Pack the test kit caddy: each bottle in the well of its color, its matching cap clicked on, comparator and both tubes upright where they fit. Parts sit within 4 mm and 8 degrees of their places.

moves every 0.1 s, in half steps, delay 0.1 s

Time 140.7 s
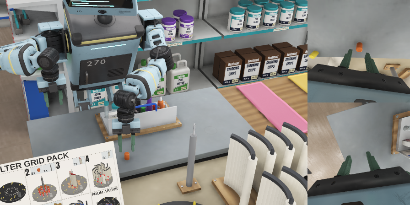C533 R399746614500600500594500535045e327706637 L476775577503595469600500510038e512713660

L501532498
L500540497500500500494
L498536499
L500522500
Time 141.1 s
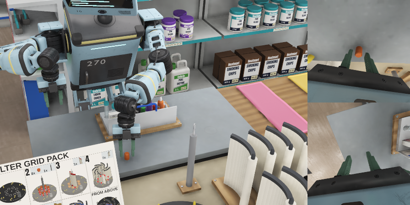C533 R399746614500600500594500535045e327706636 L476782576503595470600500509032e510718660

L502510501498500499494
hold
hold
L500500500500500500494
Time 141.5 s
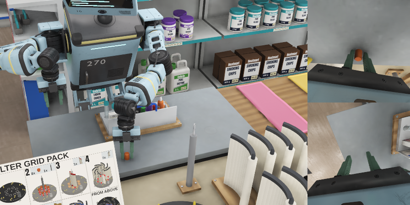C533 R399746614500600500594500535045e327706636 L476784576503595469600500510026e511718660

hold
L500500500500500500494
hold
hold
